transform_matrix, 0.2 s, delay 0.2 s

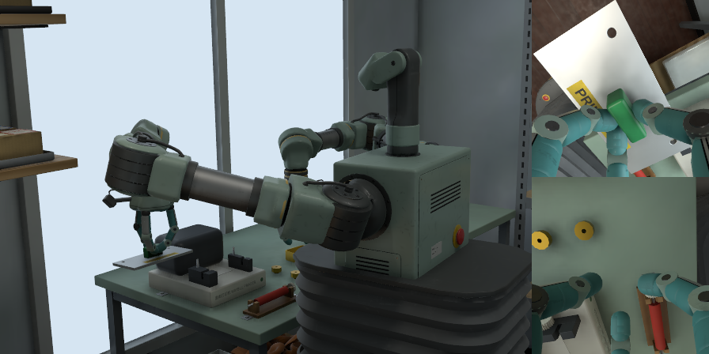R 404 -186 133, 1 0 -100, -67 74 -1, 36, tips 0 -26 147, 22 13 146, -22 13 147. L 510 215 196, 0 0 -100, 99 -11 0, 10, tips 0 19 146, 6 -7 142, -7 -7 142. Base. Camera -576 1279 658, 58 -79 -20, -81 -59 -3
right matrix: -0.745 -0.667 0.005 0.404 -0.667 0.745 -0.004 -0.186 -0.001 -0.007 -1.000 0.133; gripper: 0.036; thumb: 0.000 -0.026 0.147; index: 0.022 0.013 0.146; middle: -0.022 0.013 0.147
left matrix: 0.107 0.994 0.002 0.510 0.994 -0.107 -0.003 0.215 -0.003 0.002 -1.000 0.196; gripper: 0.010; thumb: 0.000 0.019 0.146; index: 0.006 -0.007 0.142; middle: -0.007 -0.007 0.142
base: 0.000 0.000 0.000

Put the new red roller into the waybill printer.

right matrix: -0.292 -0.956 -0.003 0.378 -0.956 0.292 0.004 -0.057 -0.003 0.004 -1.000 0.116; thumb: 0.000 -0.027 0.147; index: 0.022 0.013 0.147
left matrix: 0.107 0.994 0.002 0.510 0.994 -0.107 -0.003 0.216 -0.003 0.003 -1.000 0.197; gripper: 0.000; thumb: 0.000 0.004 0.139; index: -0.002 0.001 0.137; middle: 0.001 0.001 0.136
